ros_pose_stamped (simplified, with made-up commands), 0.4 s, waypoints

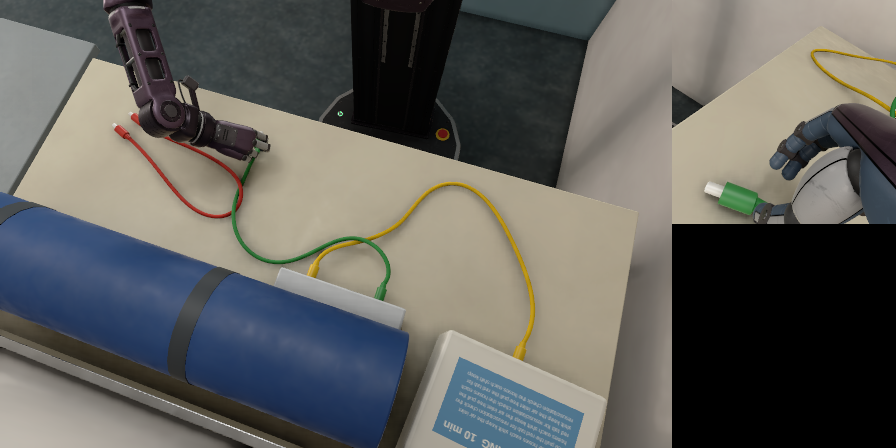R 396 -221 48, -27 7 -96, 2 100 7, 27, tips 13 20 105, 20 59 105, 5 59 105, -8 33 55, -18 33 50. Base. Camera 779 98 898, -28 -12 -95, -25 97 -5
pose: {position: {x: 0.3964, y: -0.2209, z: 0.0484}, orientation: {x: -0.004, y: -0.990, z: -0.037, w: 0.139}}
gripper: {position: 0.0266}
thumb: {thumb_x: 0.0126, thumb_y: 0.0197, thumb_z: 0.1046}
index: {index_x: 0.0195, index_y: 0.0589, index_z: 0.1050}
middle: {middle_x: 0.0054, middle_y: 0.0590, middle_z: 0.1051}
ring: {ring_x: -0.0080, ring_y: 0.0335, ring_z: 0.0552}
little: {little_x: -0.0178, little_y: 0.0328, little_z: 0.0499}
base: {forward: 0.0000, left: 0.0000, turn_left: 0.000}

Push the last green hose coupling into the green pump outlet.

pose: {position: {x: 0.3896, y: -0.2208, z: 0.0146}, orientation: {x: 0.000, y: -0.990, z: -0.036, w: 0.139}}
gripper: {position: 0.0264}
thumb: {thumb_x: 0.0125, thumb_y: 0.0198, thumb_z: 0.1045}
index: {index_x: 0.0195, index_y: 0.0587, index_z: 0.1049}
middle: {middle_x: 0.0055, middle_y: 0.0589, middle_z: 0.1051}
ring: {ring_x: -0.0081, ring_y: 0.0338, ring_z: 0.0549}
little: {little_x: -0.0174, little_y: 0.0329, little_z: 0.0493}
base: {forward: 0.0000, left: -0.0005, turn_left: 0.000}
